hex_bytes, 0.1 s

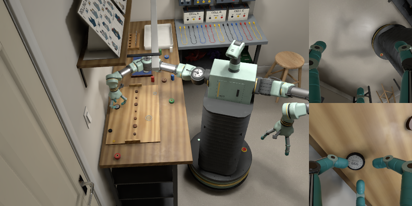R -360 1408 1411, 0 100 0, 51 0 -86, 52, tips 0 -34 135, 30 17 135, -29 17 135. L 595 1238 907, 0 100 0, -95 0 32, 142, tips 0 82 147, 71 -41 147, -71 -41 147. Base. Camera 1451, -5 71 71, 100 6 0

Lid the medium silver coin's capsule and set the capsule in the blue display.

89B8ED7EF800800800A1F800800800800800800800800800800800800800800800000800800800800800800800800800800800800
